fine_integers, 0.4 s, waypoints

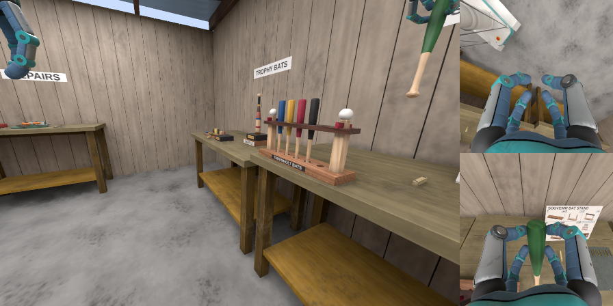R 541 -640 482, 18 -84 -51, -82 16 -55, 39, tips 0 -26 122, 27 0 123, 0 27 122, -25 0 123. L 466 233 289, 3 -1 -100, -1 100 -1, 28, tips 0 20 123, 21 0 123, 0 -21 123, -21 0 123. Base. Head -12 15. Camera 169 -20 235, 94 -20 -26, -21 -98 0
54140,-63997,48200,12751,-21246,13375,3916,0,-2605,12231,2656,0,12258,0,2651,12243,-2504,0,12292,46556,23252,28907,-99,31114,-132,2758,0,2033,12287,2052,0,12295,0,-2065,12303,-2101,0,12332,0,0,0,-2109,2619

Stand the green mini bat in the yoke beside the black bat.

64357,-53924,47001,11108,-19666,16208,2471,0,-1637,11852,1254,-100,11757,0,1281,11747,-1099,-100,11777,46546,23266,28909,-100,31112,-137,2765,0,2021,12340,2020,0,12310,0,-2056,12307,-2142,0,12337,4,0,0,-2105,2619
